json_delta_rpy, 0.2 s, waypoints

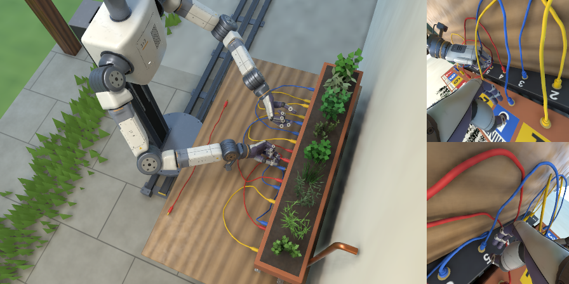R 693 -186 63, 97 -16 -18, 5 85 -52, 16, tips 15 31 124, 24 62 125, 7 62 125, -10 40 66, -21 39 60. L 707 -18 168, 99 4 -16, 6 83 55, 27, tips 15 -26 124, 24 -68 125, 6 -68 125, -10 -40 66, -21 -39 59. Base. Camera 746 -736 1422, -23 37 -90, 94 32 -10

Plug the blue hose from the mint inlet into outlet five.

{"right": {"position": {"x": 0.9, "y": -2.6, "z": -5.6}, "rotation": {"roll": -1.2, "pitch": -1.1, "yaw": 0.5}, "thumb": {"thumb_x": -0.4, "thumb_y": -0.1, "thumb_z": -0.5}, "index": {"index_x": 0.1, "index_y": 0.2, "index_z": 0.1}, "middle": {"middle_x": 0.2, "middle_y": 0.8, "middle_z": 0.3}, "ring": {"ring_x": 0.0, "ring_y": 0.0, "ring_z": 0.1}, "little": {"little_x": 0.2, "little_y": 0.1, "little_z": 0.0}}, "left": {"position": {"x": 0.0, "y": 0.1, "z": 0.0}, "thumb": {"thumb_x": -0.2, "thumb_y": 0.4, "thumb_z": -0.2}, "index": {"index_x": 0.0, "index_y": -0.1, "index_z": 0.0}, "middle": {"middle_x": 0.0, "middle_y": -0.1, "middle_z": -0.2}, "ring": {"ring_x": 0.0, "ring_y": -0.1, "ring_z": -0.2}, "little": {"little_x": 0.2, "little_y": -0.1, "little_z": -0.5}}}
